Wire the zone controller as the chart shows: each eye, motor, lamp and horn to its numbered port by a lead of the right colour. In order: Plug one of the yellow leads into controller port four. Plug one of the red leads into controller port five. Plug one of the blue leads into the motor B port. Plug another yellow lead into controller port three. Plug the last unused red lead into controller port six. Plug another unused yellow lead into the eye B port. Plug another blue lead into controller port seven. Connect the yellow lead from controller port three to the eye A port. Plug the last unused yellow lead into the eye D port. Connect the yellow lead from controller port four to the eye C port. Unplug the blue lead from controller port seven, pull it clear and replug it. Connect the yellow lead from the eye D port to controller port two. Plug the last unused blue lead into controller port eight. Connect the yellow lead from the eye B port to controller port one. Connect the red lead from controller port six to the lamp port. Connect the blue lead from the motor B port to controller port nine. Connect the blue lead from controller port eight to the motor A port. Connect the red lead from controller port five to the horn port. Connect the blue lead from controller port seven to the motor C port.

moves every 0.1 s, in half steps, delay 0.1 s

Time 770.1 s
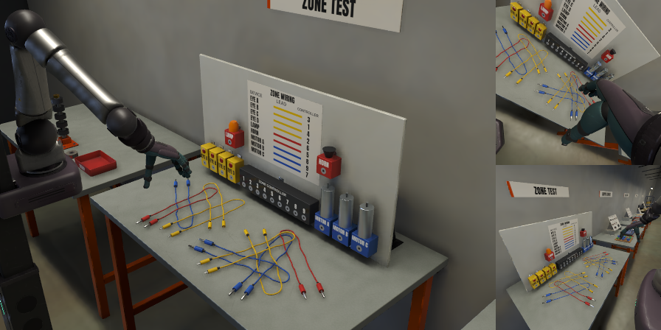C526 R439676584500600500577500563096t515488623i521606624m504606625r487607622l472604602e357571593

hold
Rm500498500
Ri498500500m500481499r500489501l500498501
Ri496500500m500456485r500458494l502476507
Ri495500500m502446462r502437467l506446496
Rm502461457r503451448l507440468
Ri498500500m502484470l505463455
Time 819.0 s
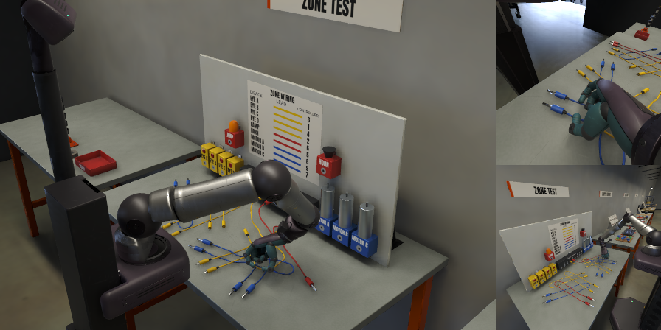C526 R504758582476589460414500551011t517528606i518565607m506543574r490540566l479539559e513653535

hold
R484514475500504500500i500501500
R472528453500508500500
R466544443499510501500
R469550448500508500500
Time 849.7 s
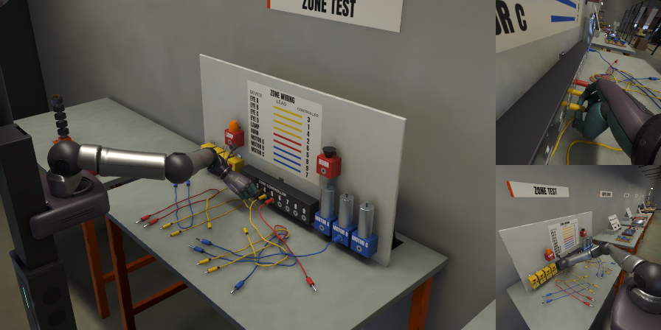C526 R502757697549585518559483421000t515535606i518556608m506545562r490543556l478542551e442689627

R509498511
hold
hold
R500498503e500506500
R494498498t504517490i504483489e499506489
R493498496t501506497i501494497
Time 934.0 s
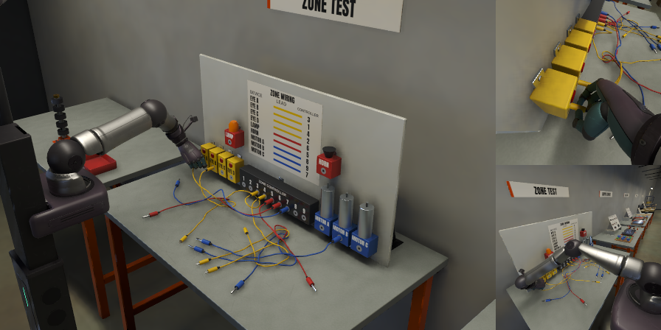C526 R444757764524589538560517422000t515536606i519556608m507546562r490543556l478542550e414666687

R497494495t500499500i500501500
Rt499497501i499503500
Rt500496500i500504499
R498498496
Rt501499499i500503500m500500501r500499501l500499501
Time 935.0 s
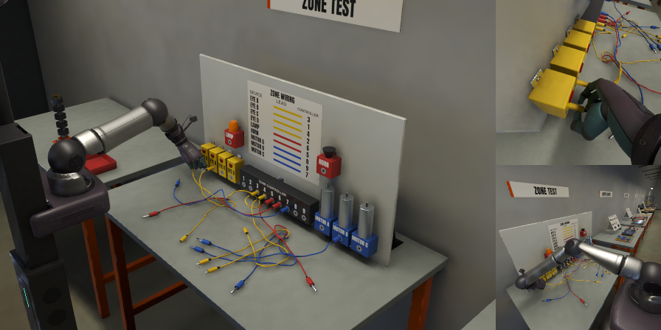C526 R444756764524589538560517422007t517531607i518563608m507545570r490540562l478540556e414665687

R498494493r500500502
R494476471500492500500m500499502r500500502
R491458441499482499500t500497500i499503500r500500502l500500502
R500452404500464497500r500500502e554410406
R511458373498446496500e561398375
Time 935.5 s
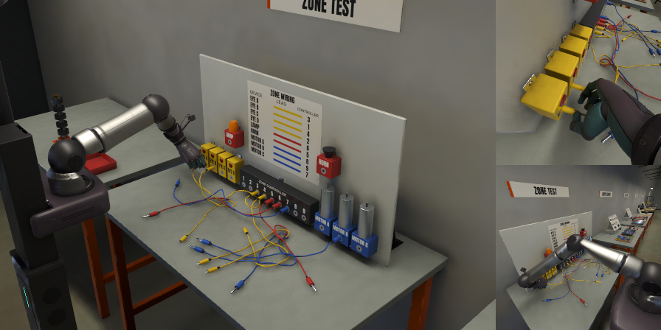C526 R443752757521589540567516428010t517529606i518565608m507543574r490540565l478540559e419656679

R523470357498434496500l501499501e559398352
R527478353498426496500
R527486355498424496500
R526488360498422496500
R526492365498422496500e514442343
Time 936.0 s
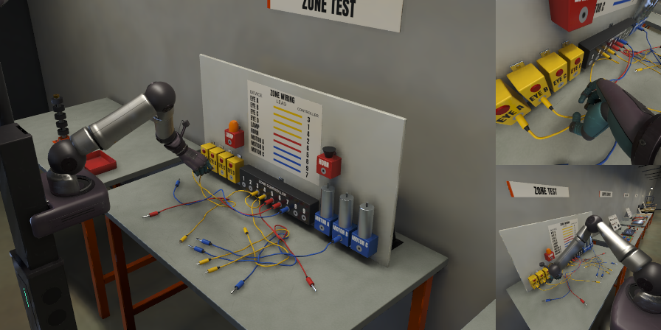C526 R449747728502589545594513470011t517529606i517566608m507543574r490540566l479539560e428636648

R525492370500422497500e506456342
R525494372501424496500e501472340
R527494374501424496500e494484342
R527496377501422496500
R527498379503422497500
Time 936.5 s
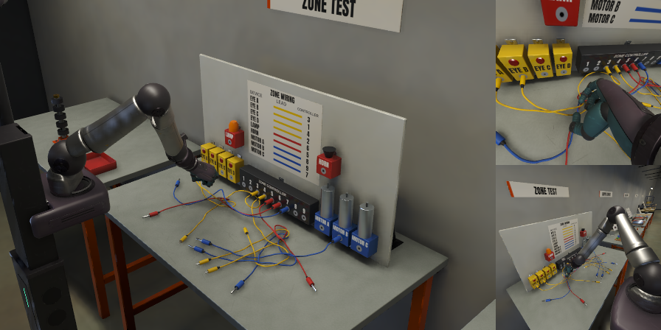C526 R454746702481589540596510524011t517528606i517566608m507543574r490540566l479539560e428630616

R527500379504422496500
R529500381505424497500
R529500381505424497500
R529500384504422498500
R527502382504422498500
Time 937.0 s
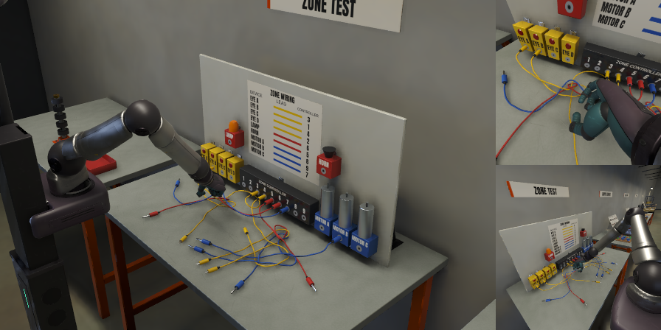C526 R459746677464589527569506572011t517528606i517566608m507543574r490540566l479539560e425636592

R527504379504422498500
R526506378506424500500
R527508377504424501500
R527512377504422501500
R527514374504422501500
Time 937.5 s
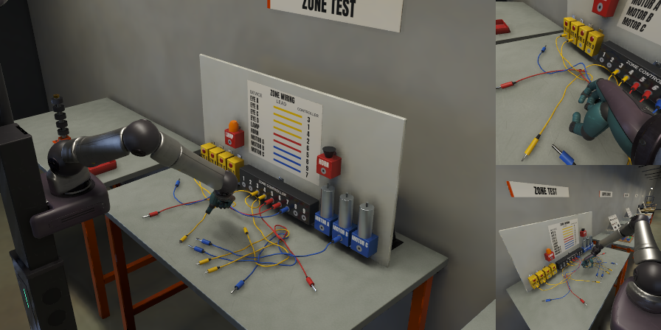C526 R464748651455589506520503598011t517528606i517566608m507543574r490540566l479539560e427647583

R527518371504422501500
R525520370503424503500
R524524374503428503500
R523530384502434504500
R519538404500450503500
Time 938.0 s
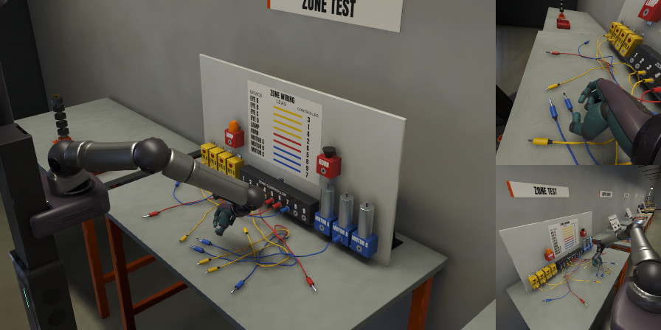C526 R470752623457589485468500595011t517528606i517566608m507543574r490540566l479539560e432661586

R514544427500464503500
R508534458
R503520481500490500500
hold
hold
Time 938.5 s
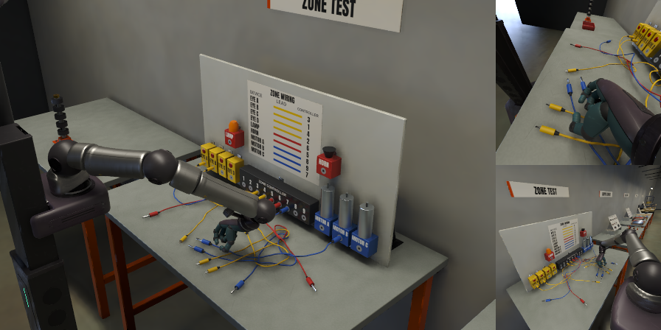C526 R472759613458588479453499588011t517528606i517566608m507543574r490540566l479539560e435670589

hold
hold
hold
R497498503
R496498504
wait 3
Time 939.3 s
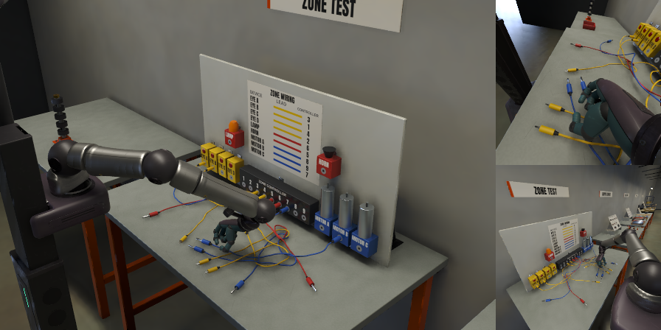C526 R472759614459588479453499588011t517528606i517566608m507543574r490540566l479539560e435669589

R475506492
R456516483499502499500
R440528474
R439536472
R451540477
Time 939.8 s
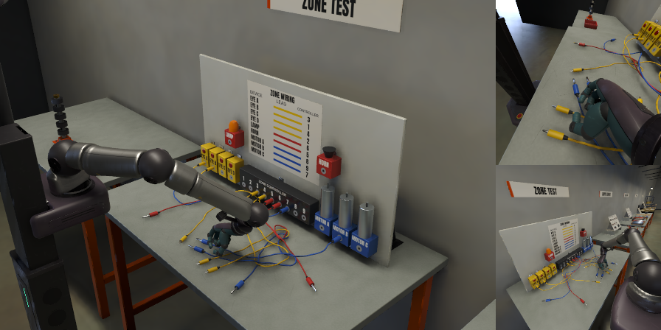C526 R465763610459588478454500589011t517528606i517566608m507543574r490540566l479539560e432666584

R465540485
R480536493
R487530497
hold
hold
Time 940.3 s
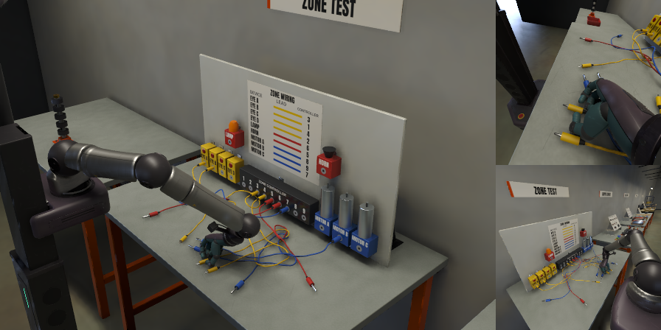C526 R460770608459588478454500589011t517528606i517566608m507543574r490540566l479539560e431669581

R497502500
Rt500505500i501495500
hold
Ri501495500
Ri500495500
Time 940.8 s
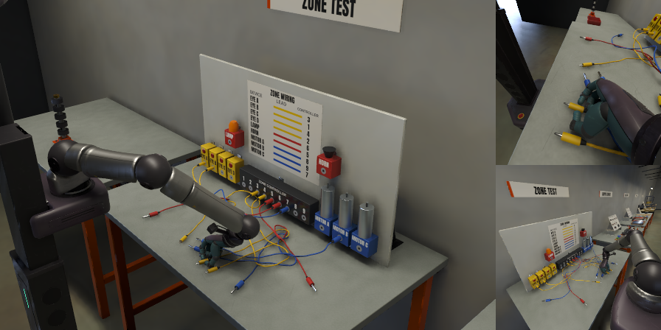C526 R460770608459589478454500589004t518533607i518561608m507543574r490540566l479539560e432669581

Ri500495500
Rt500497500i501495500
Rt500502498i501496498m500500499r500500499l500500499
Rt500508496i501493495m500500497r500500497l500500498
Rt501509497i501493496l501500497
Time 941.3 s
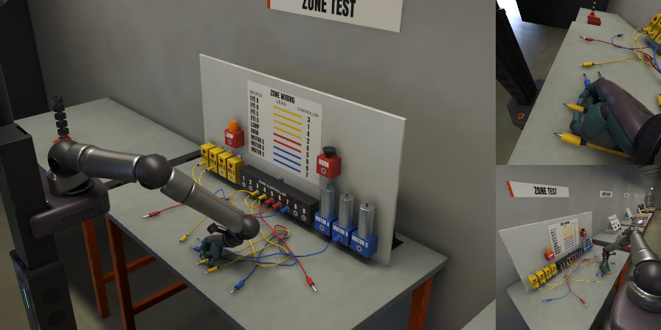C526 R460770608459589478454500589002t518533606i519556607m507543573r490540565l479539559e432669581

Rt501505498i501496498m500500497r500500497
R497500500m500500497r500500497l501501497
Ri501495498m500500497r500500497
Rt500504498m500500497r500500497l500500498
Rt500505498m500500497r500500497l500500498
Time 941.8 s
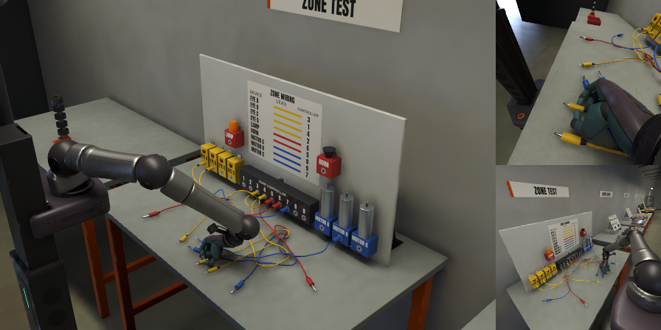C526 R460770608459589478454500589001t518534606i519557608m507543568r490540560l479540555e432670581

Rt500506498i501493497m500500497l500500498
Rt500507497i501492496m500500497r500501498l500501498
Rt500508496i501491495
Rt501509496i502490495m500501498r500501498l500501499
Rt501510495i502490494r499501499l500501499
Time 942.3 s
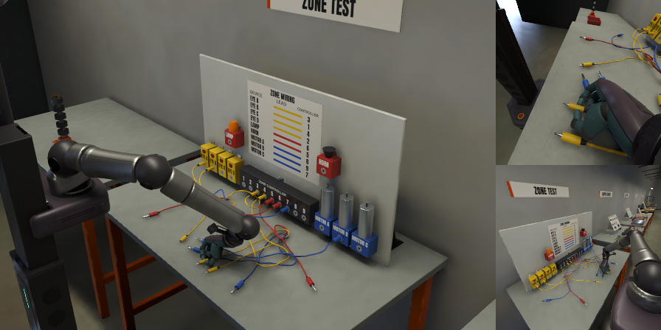C526 R460770608459589478454500589001t518534606i519556608m507544564r491541557l479541552e432670581

Rt501512494i502489493m500501499r499501499
R493484507500502500500t502518490i503483489m500501500r499502500
R490464518500506500500t503522486i505479485r500502499
R477446541500520500500t502519489i504482488
R463442566500538500500t502515492i503486491m500500498r500501498l500501499
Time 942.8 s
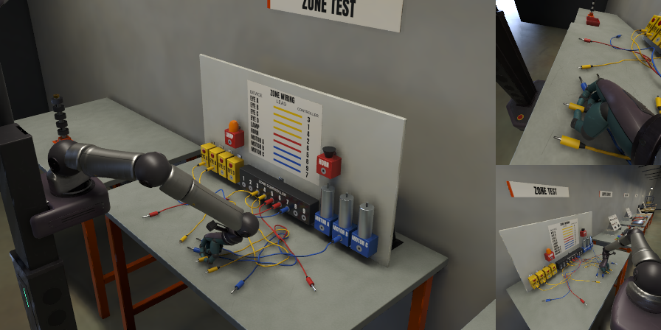C526 R459766611458588480457500590001t517534606i519556608m507545563r490543556l478541551e430665580

R447446589500556500500t501511495i502490494
R437452607500568500500t501511494i502489493m500500499r500500499
R433458614500576503500t502514493i503487492
R432462616501580501500t502516491i502484490m500500501
R433466612501582501500t503519489i501483488
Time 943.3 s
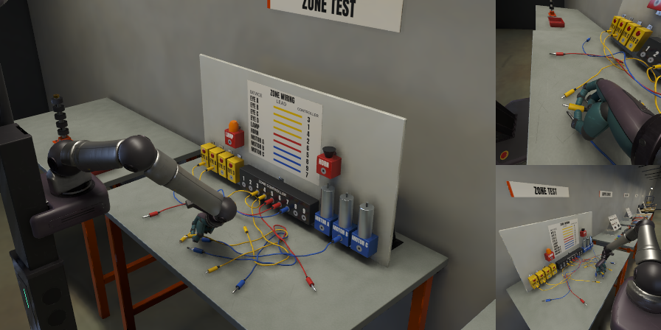C526 R447757633453588500502501600001t517534606i519556608m507545562r490543555l478542550e421649574

R433468609500582500500t504521487i504481487
R434468607500582500500t504522485i504480485
R435468606501580499500
R437470604503580500500t504522486
R439470601503580500500
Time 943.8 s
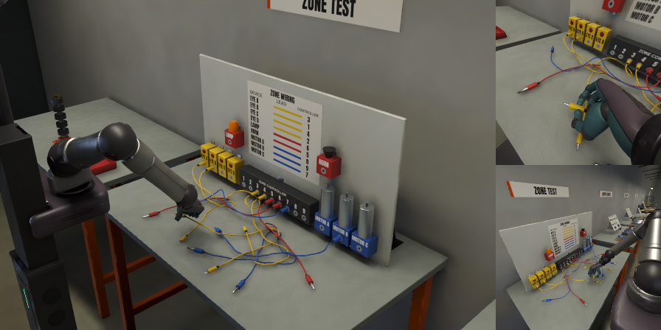C526 R434751656461588526556500583000t517535606i519556608m507545562r490543555l478542550e412640568

R445472604501582501500
R457474606500582500500
R475480609500582500500
R497484612500580500500
R523490609501580499500
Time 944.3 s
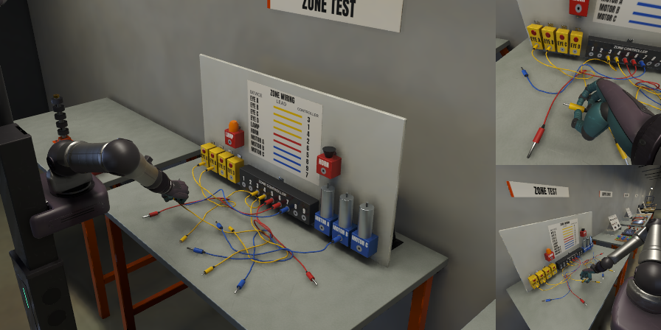C526 R428746679481588544592501539000t517535606i519556608m507545562r490543555l478542550e419656568

R544496607501580499500
R564502600501582499500
R576506595500582500500e583580668
R586510590499582499500e564574672
R592512590499582499500e545568672
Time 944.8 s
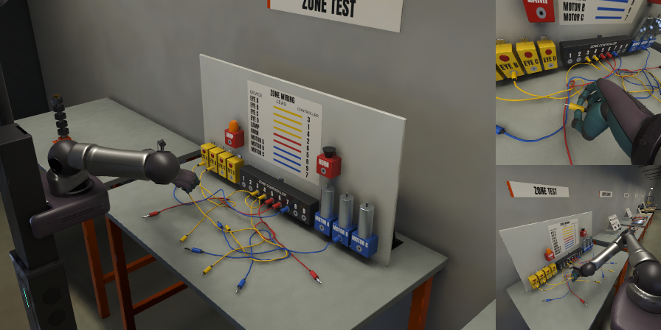C526 R443746699508588548598501482000t517535606i519556608m507545562r490543555l478542550e439674598

R596514594500580497500e528564673
R599518596501580499500e513560672
R595524592501574499500e500552663
R586532584500568500500e488550652
R569542567499552499500e481548620
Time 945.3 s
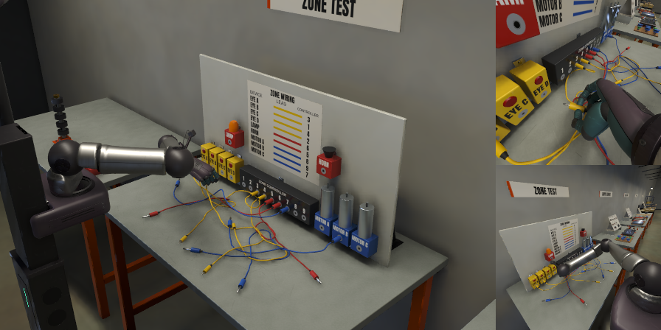C526 R464750718532587537575500434000t517535606i519556608m507545562r490543555l478542550e442686631

R551550548499534499500e481542588
R531540528500518500500
R516524512501508499500
Rt505521486i504480486
Rt504517490i503484490m500500499
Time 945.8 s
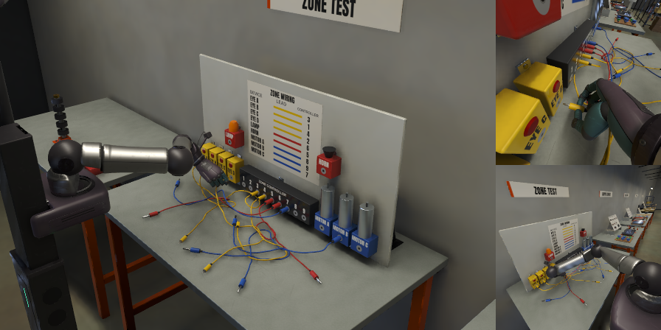C526 R471758724537587531564500423000t517535606i519556608m507545562r490543555l478542550e440691643

Rt504513493i502488493m500501499r500501499
Rt503510495i502490495
Rt503511494r499500500
Ri501490494m500499501
hold
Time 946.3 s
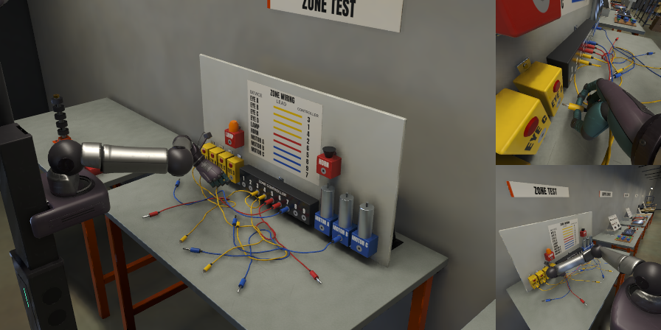C526 R471758724538587531564500423001t518534606i519556608m507545562r489543555l478542550e440692643

R500498497
hold
hold
hold
R497496500493504507500
R494494500487508515500
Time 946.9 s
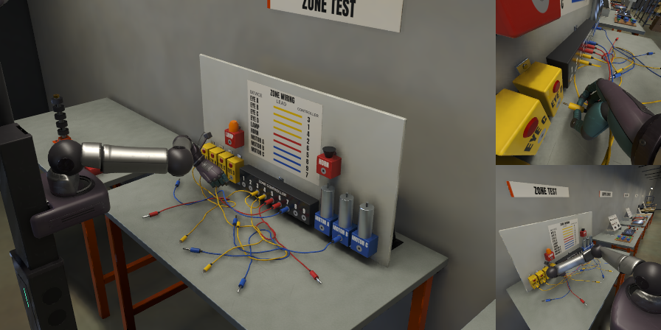C526 R471758724537587531564500423001t518534606i519556608m507545562r489543555l478542550e440691643

R494494500488508513500
R496496499492504509500
hold
hold
hold
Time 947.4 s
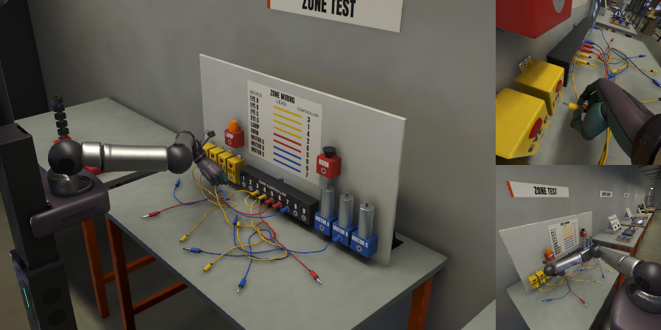C526 R470757724532591524561499421001t518534606i519556608m507545562r489543555l478542550e439691646

hold
hold
R501498501
R504498504499502501500
R506498508497502503500
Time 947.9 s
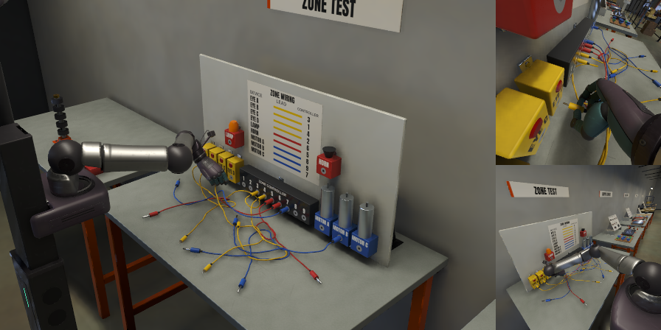C526 R470757724532592524561499421001t518534606i519556608m507545562r489543555l478542550e439691646

R507498507
R506498505
R507498504
R506498505
R506496505
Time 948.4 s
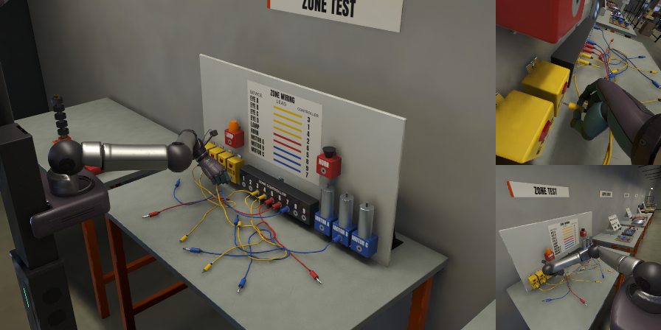C526 R472757726531592523561499421001t518534606i519556608m507545562r489543555l478542550e438690648

R506496505
Rt501511495
Rt502513493i503487492r500500501
Rt502515492i503485491
Rt503517490i504483489
